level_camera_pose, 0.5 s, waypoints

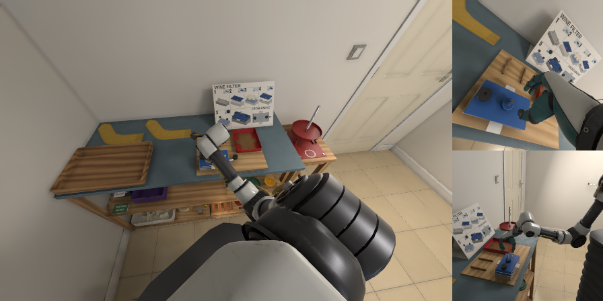R -45 600 528, 1 100 0, -1 0 100, 44, tips 15 17 124, 24 76 125, 6 76 125, -10 40 66, -21 39 60. Base. Head -41 50. Camera 1539, 0 77 64, 100 0 0
R489650382501600500499500600044t500500500i500500500m500500500r500500500l500500500 B500500500 E500500

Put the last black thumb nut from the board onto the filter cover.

R506653387500600500464500593044t499500500r500500499 E501500
